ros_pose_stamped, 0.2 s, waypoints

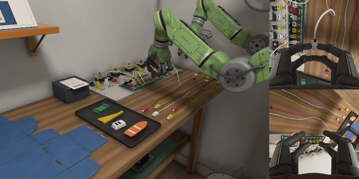R 443 -82 169, 11 47 -87, -35 84 41, 47, tips 18 -31 147, 18 33 147, -18 21 147, -18 -18 147. L 458 117 116, 28 -30 -91, -96 -4 -28, 10, tips 18 13 130, 18 -13 130, -18 -6 130, -18 6 130. Base. Camera -28 831 416, 60 -69 -41, -75 -66 1
right_pose: {position: {x: 0.4425, y: -0.0821, z: 0.1693}, orientation: {x: -0.158, y: 0.955, z: 0.231, w: 0.096}}
right_gripper: {position: 0.0475}
right_thumb: {thumb_x: 0.0180, thumb_y: -0.0308, thumb_z: 0.1466}
right_index: {index_x: 0.0184, index_y: 0.0327, index_z: 0.1466}
right_middle: {middle_x: -0.0184, middle_y: 0.0212, middle_z: 0.1468}
right_ring: {ring_x: -0.0184, ring_y: -0.0180, ring_z: 0.1469}
left_pose: {position: {x: 0.4585, y: 0.1172, z: 0.1159}, orientation: {x: 0.690, y: -0.693, z: 0.209, w: 0.007}}
left_gripper: {position: 0.0100}
left_thumb: {thumb_x: 0.0183, thumb_y: 0.0132, thumb_z: 0.1302}
left_index: {index_x: 0.0184, index_y: -0.0128, index_z: 0.1305}
left_middle: {middle_x: -0.0184, middle_y: -0.0058, middle_z: 0.1299}
left_ring: {ring_x: -0.0184, ring_y: 0.0058, ring_z: 0.1298}
base: {forward: 0.0000, left: 0.0000, turn_left: 0.000}

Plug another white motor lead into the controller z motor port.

right_pose: {position: {x: 0.4473, y: -0.0664, z: 0.1689}, orientation: {x: -0.156, y: 0.950, z: 0.252, w: 0.100}}
right_gripper: {position: 0.0477}
right_index: {index_x: 0.0184, index_y: 0.0331, index_z: 0.1467}
right_middle: {middle_x: -0.0184, middle_y: 0.0203, middle_z: 0.1460}
right_ring: {ring_x: -0.0184, ring_y: -0.0179, ring_z: 0.1469}
left_pose: {position: {x: 0.4674, y: 0.0656, z: 0.1079}, orientation: {x: 0.656, y: -0.680, z: 0.325, w: 0.044}}
left_gripper: {position: 0.0000}
left_thumb: {thumb_x: 0.0183, thumb_y: 0.0064, thumb_z: 0.1265}
left_index: {index_x: 0.0184, index_y: -0.0009, index_z: 0.1236}
left_middle: {middle_x: -0.0184, middle_y: 0.0042, middle_z: 0.1238}
left_ring: {ring_x: -0.0184, ring_y: -0.0041, ring_z: 0.1237}
